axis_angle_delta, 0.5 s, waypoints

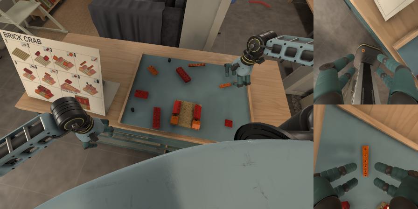R 390 -510 882, 0 0 -100, -100 7 0, 32, tips 19 -24 110, 19 24 110, -19 24 110, -19 -24 110. L 318 142 897, 0 0 -100, 31 -95 0, 49, tips 18 33 131, 19 -33 131, -19 -33 131, -19 33 131. Base. Head -19 63. Camera 112 -22 1446, 43 -15 -89, -33 -95 0

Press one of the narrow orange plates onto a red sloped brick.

right position: 0.1 0.0 -4.7; gripper: 2.8; thumb: 0.0 0.2 0.0; index: 0.0 -0.2 -0.1; middle: 0.0 -0.2 -0.1; ring: 0.0 0.2 -0.1
left position: 0.0 0.0 0.0; rotation: -0.99 0.15 -0.02 0.1; gripper: 5.0; thumb: 0.0 0.0 0.0; index: 0.0 0.0 -0.1; middle: 0.0 -0.1 0.0; ring: 0.0 0.1 0.0
base: 0.0 0.0 0.0
